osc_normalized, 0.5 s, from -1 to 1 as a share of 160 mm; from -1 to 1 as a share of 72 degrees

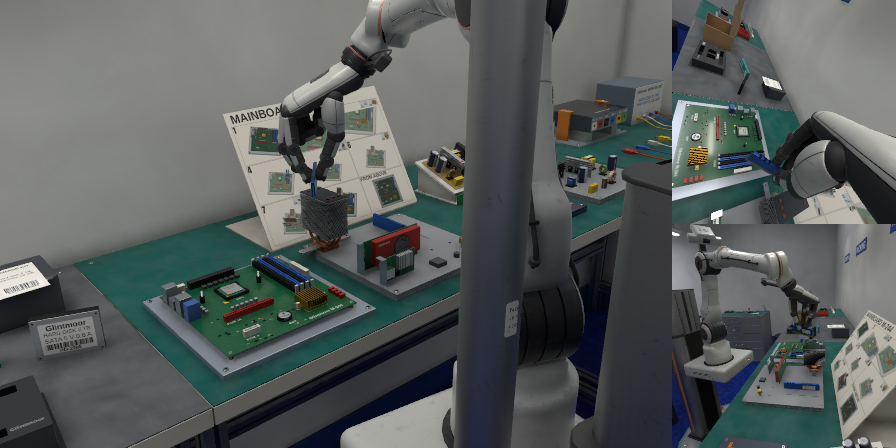R 577 10 188, 1 2 -100, 51 86 3, 1, tips 21 55 177, 34 76 178, 9 78 178, -15 60 80, -31 59 72. Base. Camera -427 494 534, 82 -43 -38, -48 -88 -4

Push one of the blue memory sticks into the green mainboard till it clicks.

[-0.070, 0.335, -0.255, 0.017, -0.018, 0.447, 1.00, 0.000, 0.000, 0.000, 0.000, 0.000, 0.000, 0.000, 0.000, 0.000, 0.000, 0.000, 0.000, 0.000, 0.000, 0.000, 0.000, 0.000, 0.000]
